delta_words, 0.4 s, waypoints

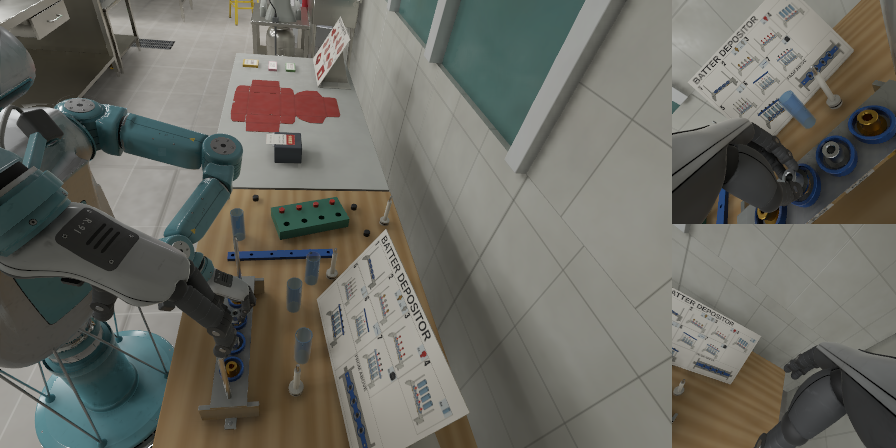R -127 314 179, 0 100 0, 99 0 -16, 96, tips 15 -12 123, 21 106 124, 4 106 125. L -154 751 464, 1 100 0, -99 1 -12, 12, tips 15 -32 124, 25 -58 125, 6 -60 125. Base. Camera 856, 8 69 72, 99 -11 0

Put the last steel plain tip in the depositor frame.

R right 0 L down 12 tipaway 0 close 1t500501500i500499500m500499500 B500500500
